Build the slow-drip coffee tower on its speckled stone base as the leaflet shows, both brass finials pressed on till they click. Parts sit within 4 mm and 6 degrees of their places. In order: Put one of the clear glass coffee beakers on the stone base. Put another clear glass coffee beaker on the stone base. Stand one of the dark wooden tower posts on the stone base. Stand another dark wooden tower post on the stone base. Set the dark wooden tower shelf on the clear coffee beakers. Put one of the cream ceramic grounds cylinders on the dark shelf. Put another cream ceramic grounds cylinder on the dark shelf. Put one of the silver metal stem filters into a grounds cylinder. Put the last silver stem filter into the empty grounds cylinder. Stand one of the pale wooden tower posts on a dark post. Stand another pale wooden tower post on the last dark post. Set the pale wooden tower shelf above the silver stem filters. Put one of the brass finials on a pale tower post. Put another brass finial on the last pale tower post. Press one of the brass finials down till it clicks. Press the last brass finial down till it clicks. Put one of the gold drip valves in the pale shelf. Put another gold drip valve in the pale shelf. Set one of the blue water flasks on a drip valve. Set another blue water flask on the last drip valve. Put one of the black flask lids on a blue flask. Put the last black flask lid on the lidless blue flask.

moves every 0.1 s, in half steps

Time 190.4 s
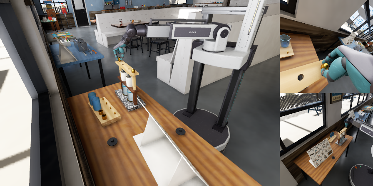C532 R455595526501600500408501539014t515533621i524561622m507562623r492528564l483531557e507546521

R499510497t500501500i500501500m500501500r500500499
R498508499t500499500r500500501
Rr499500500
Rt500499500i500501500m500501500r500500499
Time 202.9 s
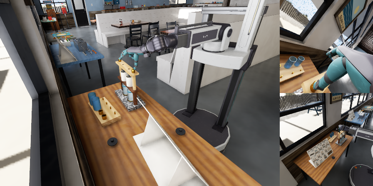C532 R476584473457588520419453534093t518492623i524604619m506606623r491532582l480533574e542553472

R457484515507486486500t499507499i500493502m500491500r500499497
R441492520509480482500t500510500i500491503m500490500
R435506524510478480500t500511500i500490502m500489500
R446510520510482485500t500511500i500491502m500489500
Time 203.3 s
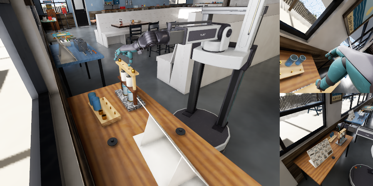C532 R467583477465591520411460523080t515500622i524595622m506595623r492531579l482533571e530548477

R462510515507488490500t500510500i500491501m500489500
R481506506t500509500i500493501m500489500
R493502501501498498500t500507500i500492500m500495500
Rt500505500i500497500m500495500
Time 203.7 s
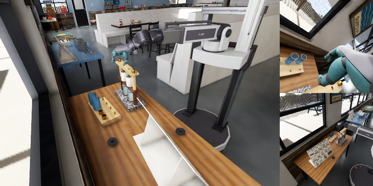C532 R461584479469593521407466515054t515513622i524583623m506581623r492531579l482533571e525548480

R500500500t500504500
Rt500499500i500498500
Rt499500500
Rt500501500
hold
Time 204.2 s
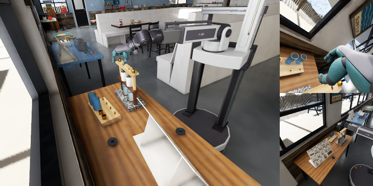C532 R461584480469593521407466514048t515516622i524579623m506578623r492531579l482533571e525548480

Ri500499500 B501500500
Rt500499500i500503500 B509503500
Rt500504499i500501500m500497499r500500498l501500498 B521507500
R495504491500500500500t500500499i500501500m501500500r500500499l501500499 B535512500
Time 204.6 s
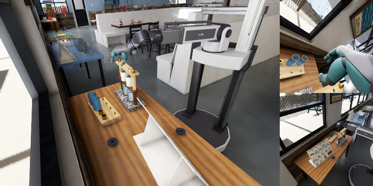C532 R458584474469593521407466515046t515518622i524581623m506577623r492531578l482532570e523548476

Ri500499500 B546515500
Rt500499500m500501500 B553518499
Ri500499500 B555519499
B554518500
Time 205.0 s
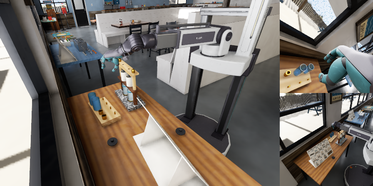C532 R448584452469593521407466515046t515517622i524580623m506578623r492531578l482532570e513548456

B549516500
Rt500502500i500502500m500499500 B540513499
Rt500508499i500499500m500496499r500499497l501499498 B527509500
Rt501513498i500496500m500493499r500499496l501499496 B513504500
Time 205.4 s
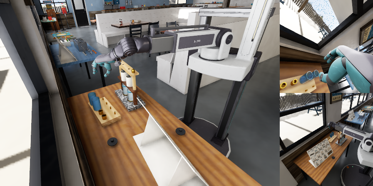C532 R441585438469593521407466515041t515522621i524580623m506575622r492531576l482532569e505548440

Rt500497500i500503499m500502500r499500501l500500501
Ri500501500m500504501
Rt499493502i500498500m500503501l500501502
Rt500496501i500497500m500502500l501501501
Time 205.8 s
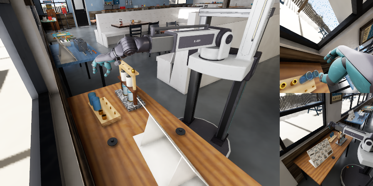C532 R441584439469593521407466515044t515518622i524578623m506577623r491531578l481532570e505548439

Rt500499500m500501500
hold
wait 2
R489528504504494495500
R479560506510486489500
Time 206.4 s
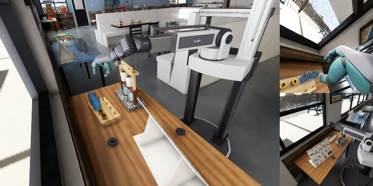C532 R441585439469593521407466514045t515517622i524578623m506578623r491531579l482532570e504549440

R471584508512480484500
R468596511515476483500
R465602512517474484500
R466602510519474485500
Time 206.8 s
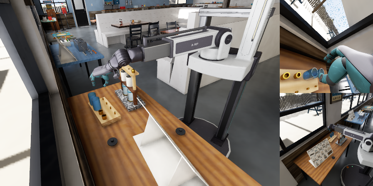C532 R434606442477593528403478494045t515517622i524578623m506578623r491531579l482532570e495563443

R468602511519474485500
R471602510520472487500
R476604508520472490500
R481604506520472490500
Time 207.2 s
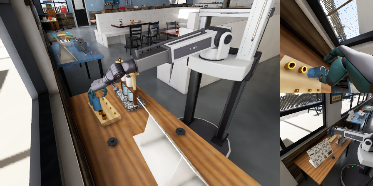C532 R428628444480591537405490472045t515517622i524578623m506578623r491531579l482532570e487579446

R488596503520474492500
R494584499517476493500
R498566499512484495500
R500546500
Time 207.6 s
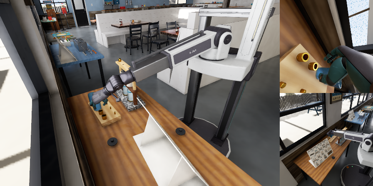C532 R426647445478587545410500456045t515517622i524578623m506578623r491531579l482532570e483594446

R498522499500498500500
R500508500
R500500500
hold
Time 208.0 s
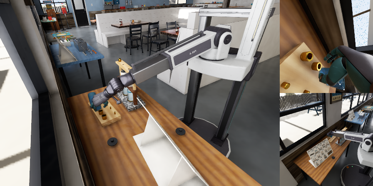C532 R426649445478587545411500455045t515517622i524578623m506578623r491531579l482532570e483597447

R498502499
R498520499
R498538499t500501500i500498500m500498500
R498542499t500504500i500495500m500495500
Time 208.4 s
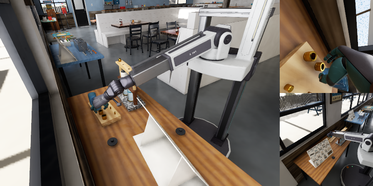C532 R426655445478587545411500455044t515518622i524577623m506577623r491531579l482532570e483600446

R500536500t500508500i500492500m500492500
R501520498t500510500i500490500m500490500
Rt500502500i500499500m500499500r500500499
Rt500506498i500497499m500497499r501499497l501499498
Rt499500500i500498500m500498500r500500499l500500501
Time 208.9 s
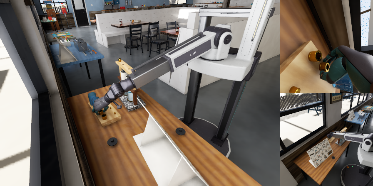C532 R426658445478587545411500455029t515525622i524569623m506570623r491531579l482532570e483604446

Rt500503500m500496500
Rt500497501
Rt500502500i500501500m500500499l501500500
Rt501506498i500499499m500498499r500499497l501500498
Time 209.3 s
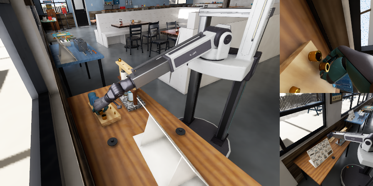C532 R426658445478587545411500455026t515526622i524567623m506567622r491531578l482532570e483604446

Rt501512497i499496499m500496498r501499496l502499496
Rt501510497r501499496
R500498500i499495499m500494498r500499496l502500496
R500482500r500499496l502499496
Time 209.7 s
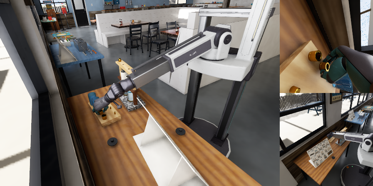C532 R426658445478587545411500455023t516529621i523566623m506567622r492530574l483531565e483604446

R498460499500502500500t500509498r500499496l501499496
R498432499500508500500r500499496l501499496
R500408500500514500500r500499496l500500497
R505396504503522499500t500510497r500499496l500500497
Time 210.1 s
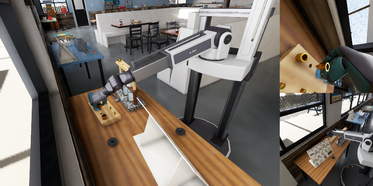C532 R426642445481587546408500462023t515528621i523566622m506566622r492529569l484530560e483592445

R513394511503530499500r500499496
R527400522502534501500r500499496l500500498
R539408534500534500500
R549418546503534499500
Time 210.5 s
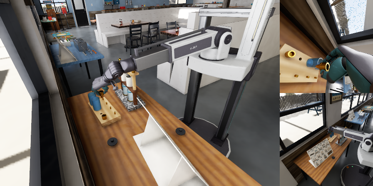C532 R433621451493587549401500485022t515529621i523566622m506566622r492528566l483530557e486574443

R556428554503534499500m499494498r500501498l501501499
R561434558503534499500
R562434559501534498500
R563434557503534499500r499501498
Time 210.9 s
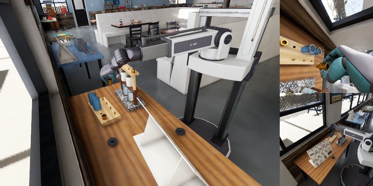C532 R445608462504587550400501506022t515529621i523566622m506566622r492529565l484531556e495561448

R563434557503536499500
R562434559503536499500
R561432558503534499500
R561434558501534498500
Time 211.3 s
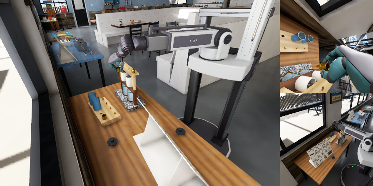C532 R461592475517586548406500533022t515529621i523566622m506566622r492529564l483531556e503550453

R561438558501534498500
R560450556504532497500
R554468549504528497500
R533498532501520498500
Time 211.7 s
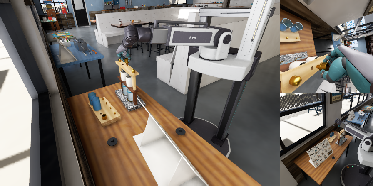C532 R474583486527586543415501553022t515529621i523566622m506566622r492529564l483531556e509541460

R511522514501510498500
R499524502
hold
hold
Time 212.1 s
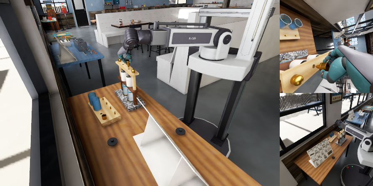C532 R475587487529586542416501555022t515529621i523566622m506566622r492529564l483531556e509544461

hold
R503502499500500504500
R503502499498500508500
R503504499499500506500
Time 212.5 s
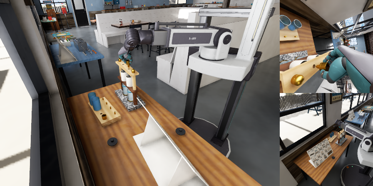C532 R475587487526587542416498555022t515529621i523566622m506566622r492529564l483531556e511544461

R501506498
R499510497
R498512499
R498512499
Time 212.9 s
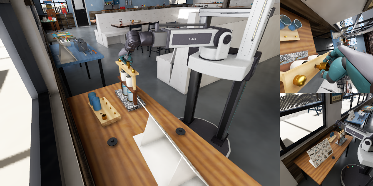C532 R475590487525587542416498555022t515529621i523566622m506566622r492529564l483531556e511546461

R498510499
hold
Rt499510497r500500498l500500501
hold
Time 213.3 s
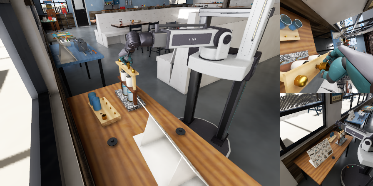C532 R475591487525587542416498555022t514529621i523566622m506566622r492529564l483531556e511547461

hold
R498512499
R498524499t500507498i500497500m500495499r500500499
R500526500t500502500i500499500m500498500
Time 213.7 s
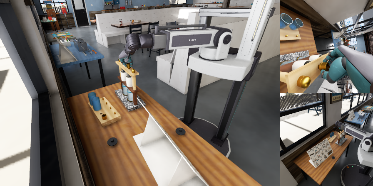C532 R475594487525587542416498555023t514529621i523566623m506567622r492529564l483531556e511549461

R498520499t500499500i500501500m500500499r499500500l501500500
R498512499m500500499r499500500l500500499
Ri500501500m500501500r500500499l499500500
Rt500499500i500501500m500501500r501500500l500500501
Rt500497500i500503500m500503500l500500501
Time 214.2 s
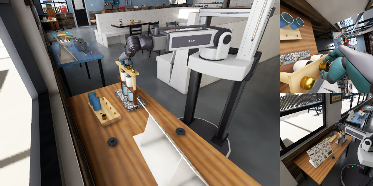C532 R475596487525587542416498555026t514527622i523567623m506568622r492529564l482531556e511551461

Rt500492500i500508500m500507500r500500503l501500504
Rt501491500i500509500m500508500l500500508
Rm500507500r499501509l500500506
Rl500501508
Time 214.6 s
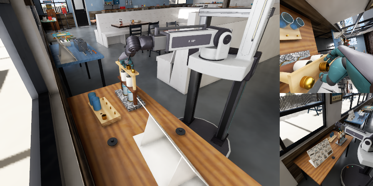C532 R475596487525587542416498555043t515518622i523576623m506576622r492529569l482531562e511551461

Rl500502505
Ri500501500r500501503l500502504
R499500497r500501503l500501502
Rr500501503l500500502
hold
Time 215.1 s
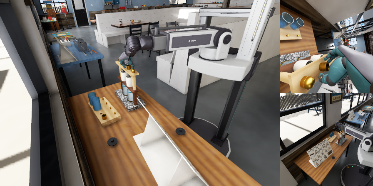C532 R475596487525587542416498555046t515517622i523578623m506578622r492531577l482532568e511551461

Rl500500503
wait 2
R499482497
R496466494497502501500
R481470475494504504500
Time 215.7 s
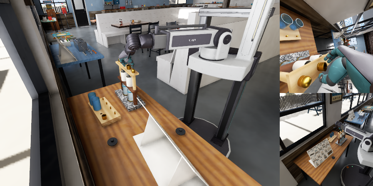C532 R475592487525588541417498555046t515517622i523578623m506578622r492531578l482532570e511548461

R465486454491508505500
R452520439488510507500
R446550432487510509500
R447566430487510509500
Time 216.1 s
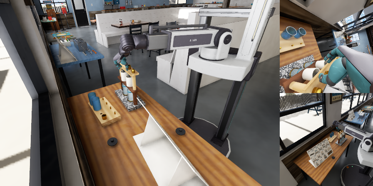C532 R466596475523592532421498561046t515517622i523578623m506578622r492531578l482532570e502549453

R448568428486512511500
R448568428483512512500
R447568430483512512500
R447568430486512511500
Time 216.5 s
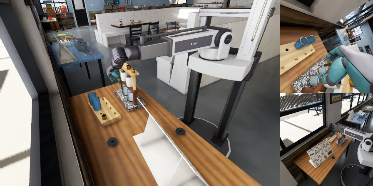C532 R454611460518596521427499568046t515517622i523578623m506578622r492531578l482532570e491560443

R447566430488510512500
R447566430485510513500
R447568430485512513500
R451572432487512514500
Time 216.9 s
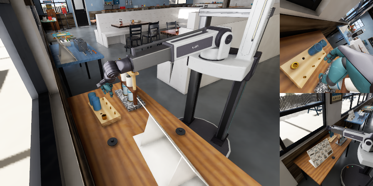C532 R443626444511599510433500574046t515517622i523578623m506578622r492531578l482532570e481572432

R456576439487512514500
R466582455487510514500
R477580469489508513500
R490566484494506508500
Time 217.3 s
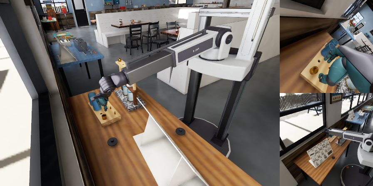C532 R435643434502600501439500579046t515517622i523578623m506578622r492531578l482532570e475587425

R498548495496504503500
R500526500
hold
hold
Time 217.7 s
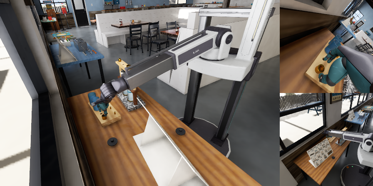C532 R434649433501600500440501580046t515517622i523578623m506578622r492531578l482532570e475593424

hold
hold
R500520500
R500540500499500502500t500501500i500499500
R498544499t500504500i500495500m501496500
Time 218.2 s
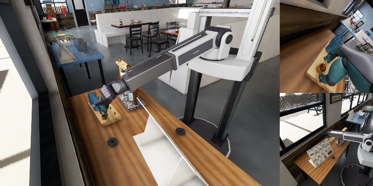C532 R434653433501600500440501580046t515517622i523578623m506578622r492531578l482532570e475596424

R498534499t500508500i500492500m501492500
R500518500t500510500i500490500m500490500
Rt500501500i500500501m500501500
Rt500505499i500499500m500499500r500500498l501500499
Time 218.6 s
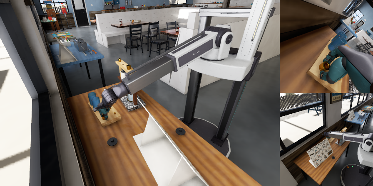C532 R434658433500600500440500580029t515525622i523569623m506570622r492531578l482532570e475600424

Rt500499500i500499500m500499500r499500500l500500501
Rt500503501i500495500
Rt500503501m500496501
Rt500504500
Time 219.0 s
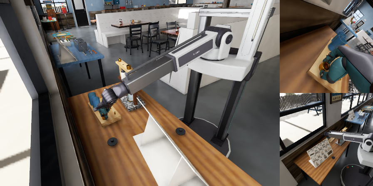C532 R434658433500600500440500580026t515527622i524567623m506569623r491531578l481532570e475600424

Rt500502499i500497499m500501500l501500500
Rt501506498i500495499m500499499r501500497l501500498
Rt501510497i499493499m500497498r501499496l502499496
Rt501511497i499493499r501499496
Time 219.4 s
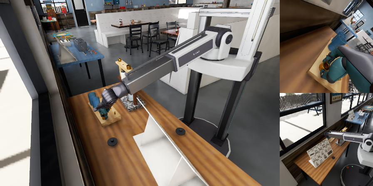C532 R434658433500600500440500580023t515528622i524566623m506567622r492531576l482532568e475600424

Rt501512497i499491499m500496499r500499496l502500496
Rm500496499r500499496l502500496
Rr500499496
Rt502511497r500499496l501499496
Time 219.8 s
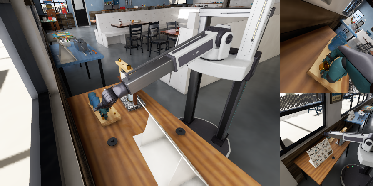C532 R434658433500600500440500580022t514528622i524565623m506566622r492530572l484531563e475600424

Rt502509498i499494499m500498500r500499496l500499496
Rt502508498i499495499m500499500r500499496
R498498499r500499496l500500498
R498482499t503512496i499493498m500497498r500500496
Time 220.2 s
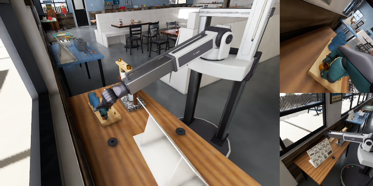C532 R434658433500600499440500580023t515528622i524565623m506566622r492528568l483530559e475600424

R500460500t503513496l500501499
R500430500t502514496i498490498m500495499r500500497l500501499
R501404503500502500500r500500497
R504394511500504500500
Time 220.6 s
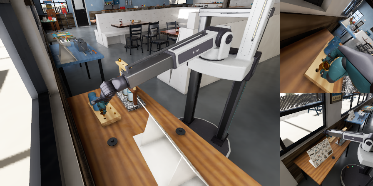C532 R434644433500600499441500581022t515529622i524566623m507566622r492528565l483531557e476588425

R508394524500504500500
R515404543500504500500
R523416562500504500500
R527428578500506500500
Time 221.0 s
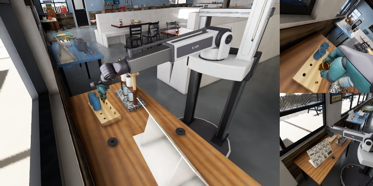C532 R438623442500600499443501582022t515528622i524566623m507566623r492528565l483531557e479570432

R531438586500506500500
R532442589500504500500
R532442589500504500500
R532444589502506501500
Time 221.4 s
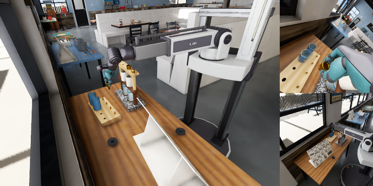C532 R445610461499600498446501584022t515528622i524566623m507566623r492528565l483531557e487558449

R532444589503506499500
R532442589501506498500
R532444589500506500500
R532444589
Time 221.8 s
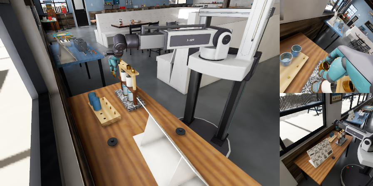C532 R452598480499600498450501586022t515528622i524566623m507566623r492528565l483531557e494548465

R531442588502504501500
R531444588500506500500
R533446587501506498500
R530458584501506498500
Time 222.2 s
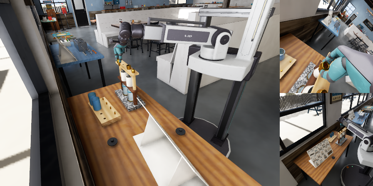C532 R459587497498600497452502588022t515528622i524566623m507566623r492528565l483531557e501538481

R526476575
R516506545502502501500
R507526517502502501500
R502524501
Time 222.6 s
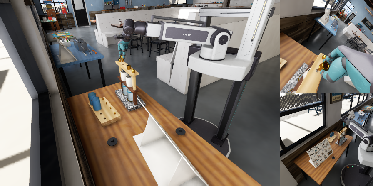C532 R464584510498600498454501589022t515528622i524566623m507566623r492528565l483531557e505538489

hold
hold
hold
R497500496502500501500
R497502496
